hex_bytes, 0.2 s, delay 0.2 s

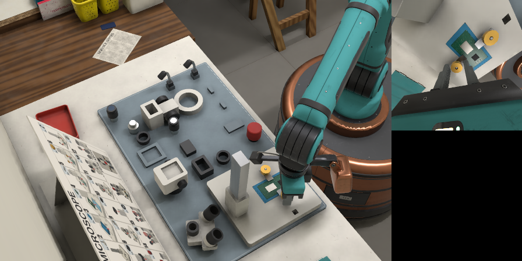R 203 1130 637, 0 100 0, 1 0 100, 33. Camera 1183, -1 80 59, 100 2 0

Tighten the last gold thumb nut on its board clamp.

8027FF8067FE7FF7F4FFF
